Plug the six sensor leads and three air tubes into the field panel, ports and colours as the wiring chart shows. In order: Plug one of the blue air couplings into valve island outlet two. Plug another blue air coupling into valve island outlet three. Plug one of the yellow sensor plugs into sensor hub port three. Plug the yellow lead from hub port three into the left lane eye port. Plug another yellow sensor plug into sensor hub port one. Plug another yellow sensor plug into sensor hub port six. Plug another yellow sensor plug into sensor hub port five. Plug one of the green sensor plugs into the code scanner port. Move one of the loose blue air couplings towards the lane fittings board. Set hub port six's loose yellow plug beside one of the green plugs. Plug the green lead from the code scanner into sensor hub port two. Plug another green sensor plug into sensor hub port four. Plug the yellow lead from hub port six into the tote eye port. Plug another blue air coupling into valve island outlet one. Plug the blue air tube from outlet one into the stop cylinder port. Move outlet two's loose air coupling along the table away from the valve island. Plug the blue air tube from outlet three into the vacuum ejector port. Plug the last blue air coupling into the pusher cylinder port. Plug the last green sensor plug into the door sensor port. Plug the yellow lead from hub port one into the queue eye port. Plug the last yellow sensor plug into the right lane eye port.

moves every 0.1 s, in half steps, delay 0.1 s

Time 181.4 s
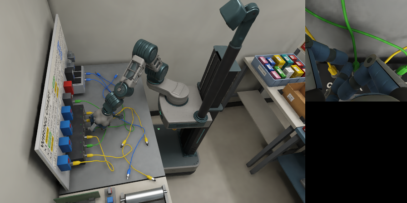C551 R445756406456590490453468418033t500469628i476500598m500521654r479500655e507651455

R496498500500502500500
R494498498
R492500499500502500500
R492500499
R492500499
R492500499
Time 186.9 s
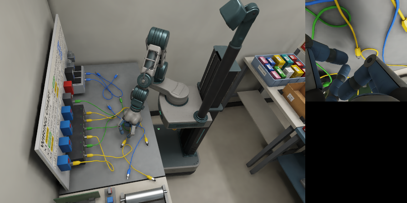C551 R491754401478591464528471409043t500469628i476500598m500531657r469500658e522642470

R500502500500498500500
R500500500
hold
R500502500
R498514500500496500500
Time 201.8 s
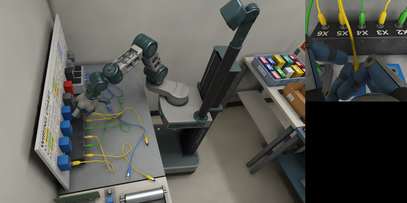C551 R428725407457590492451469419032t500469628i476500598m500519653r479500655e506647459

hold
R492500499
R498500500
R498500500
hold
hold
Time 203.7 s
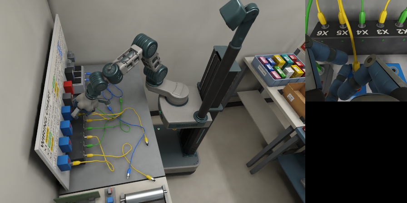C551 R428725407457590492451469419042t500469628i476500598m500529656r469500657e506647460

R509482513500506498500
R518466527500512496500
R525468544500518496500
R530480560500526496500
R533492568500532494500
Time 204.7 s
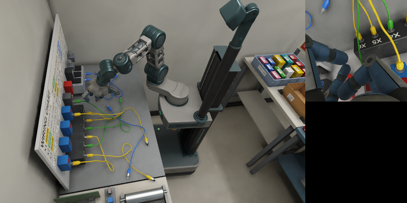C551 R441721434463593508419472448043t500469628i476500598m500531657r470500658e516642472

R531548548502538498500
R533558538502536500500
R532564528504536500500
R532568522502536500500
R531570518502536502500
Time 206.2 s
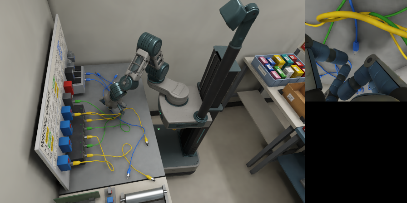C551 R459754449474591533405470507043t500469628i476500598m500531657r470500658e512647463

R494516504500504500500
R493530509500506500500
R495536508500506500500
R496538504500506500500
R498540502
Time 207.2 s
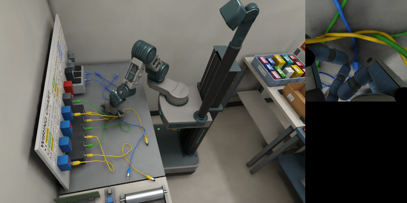C551 R459769448476591535405470511043t500469628i476500598m500531657r470500658e506653455

hold
hold
hold
Rm500495501r505500501
Rm500493499r508500499
Rm500488495r512500495
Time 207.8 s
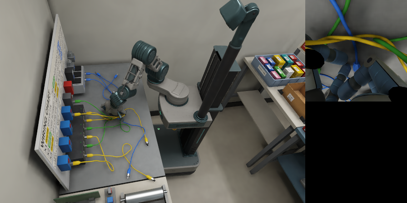C551 R460769448476591535405470512041t500469628i476500598m500529658r472500658e506653454

Rm500488495r512500495
Rm500488495r512500495
Rm500488494r512500494
hold
hold
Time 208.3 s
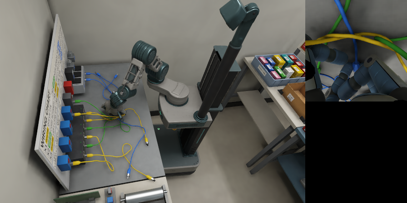C551 R460769448476591535405470511033t500469628i476500598m500521655r479500655e506653454

Rr511500495
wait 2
R500480502
R498458506
R499438520
R499428536
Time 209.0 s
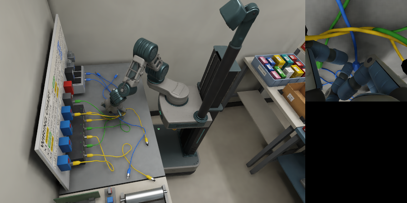C551 R460763449476591534405470511033t500469628i476500598m500521655r479500655e507651457

R500432556
R501442572
R504452580
R504458584
R504464586502500502500
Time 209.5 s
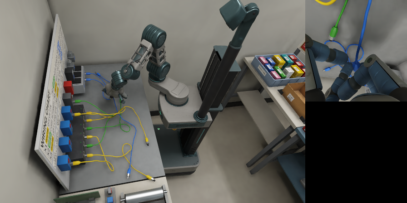C551 R460746466475591534405470511033t500469628i476500598m500521655r479500655e517643475

R502470588506502504500
R504474588510502505500
R504474588512502505500
R506470588513502507500
R508468586513504507500
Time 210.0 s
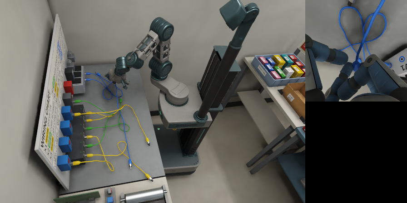C551 R461738490472587540407466510033t500469628i476500598m500521655r479500655e527640489

R512462581513502507500
R514456579515502507500
R515450575515504509500
R515446569513504509500
R517442567513502507500
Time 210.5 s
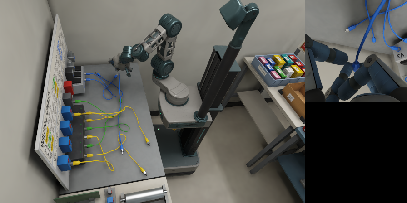C551 R464726512467580551410458508033t500469628i476500598m500521655r479500655e538640499

R521438565515502507500
R520434559515502507500
R522430553515502507500
R523426546513504509500
R523424542513504509500
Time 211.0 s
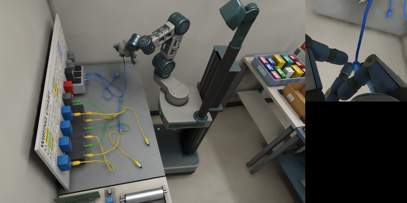C551 R470708529463571560413451504033t500469628i476500598m500521655r479500655e550641508

R523424541515502509500
R523422541515502509500e525490514
R525422538515504507500e528484504
R529422538513504507500e535488492
R521420537513502509500e543492485
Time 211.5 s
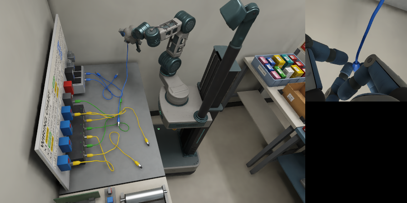C551 R477687540459561568417445500033t500469628i476500598m500521655r479500655e558641513

R523420539515502509500e545494479
R525420538515502509500e543498479
R523424537513500509500e537500483
R518438531511500507500e529500490
R512454523509500507500e518500493
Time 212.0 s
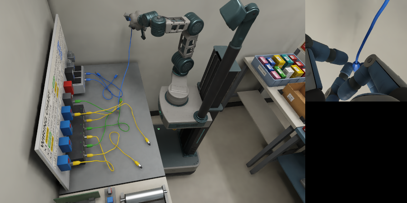C551 R484666550456550575421439495033t500469628i476500598m500521655r479500655e569640509

R505476510
hold
hold
hold
hold
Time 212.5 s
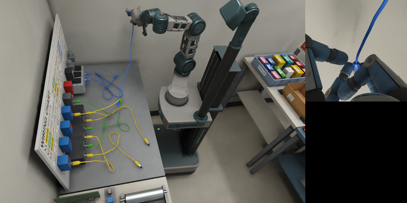C551 R485661552455547576422437493033t500469628i476500598m500521655r479500655e572640508

hold
hold
hold
hold
hold
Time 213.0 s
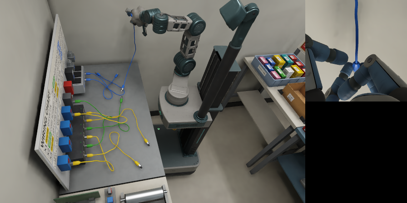C551 R485661552455547576422437493033t500469628i476500598m500521655r479500655e572640508

hold
hold
hold
hold
hold
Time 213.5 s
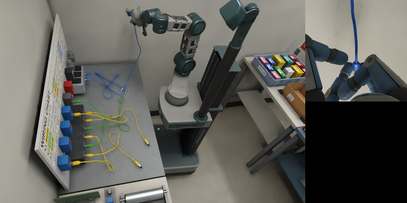C551 R485661552455547576422437493033t500469628i476500598m500521655r479500655e572640508

hold
hold
hold
R513516491497494492500
R525538480495486486500
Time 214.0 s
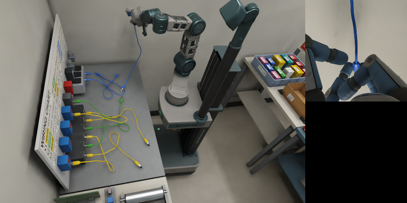C551 R485662552455547576422438493033t500469628i476500598m500521655r479500655e572640508

R524560468491480483500
R515578461490478479500
R501590458490474477500
R493592460488472477500
R487590463486472479500e520502501
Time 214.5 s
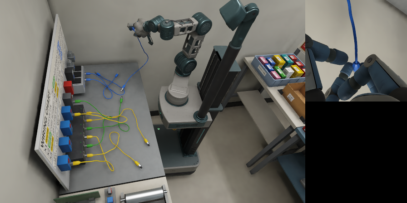C551 R488682542451561563415452480033t500469628i476500598m500521655r479500655e581640512

R479590463488470479500
R475588462489468481500
R471586462489466481500
R467584460489466483500
R461582457489466485500
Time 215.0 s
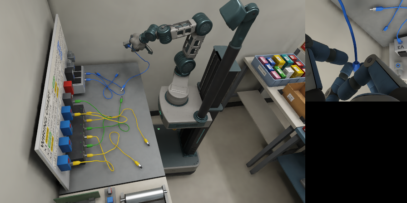C551 R482706532449575542416465459033t500469628i476500598m500521655r479500655e582640512

R455578455489466487500
R451574455489466487500
R449570453489464489500
R442566450489464491500
R438562450489464493500
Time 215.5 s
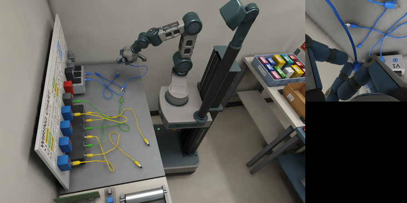C551 R470727519450584519428471437033t500469628i476500598m500521655r479500655e568640509

R434560448489464493500
R430556447490466495500
R428552447490468497500
R426552447492474499500e406530499
R422550447494482500500e407534494
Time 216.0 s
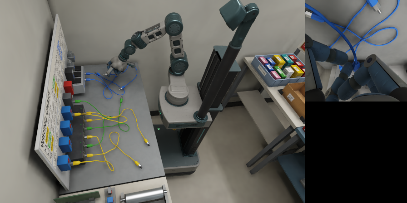C551 R450745502454588494449468420033t500469628i476500598m500521655r479500655e539645509

R418548448496490500500e407536486
R416542450498494502500
R417534462
R426522473
R449510486
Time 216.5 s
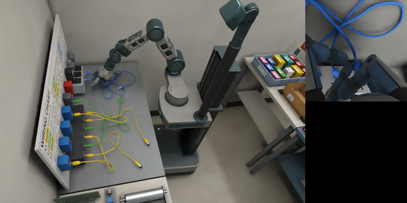C551 R432755491455589490454467418033t500469628i476500598m500521655r479500655e519652505

R472504494
hold
hold
hold
R498498498
R496496496500502500500
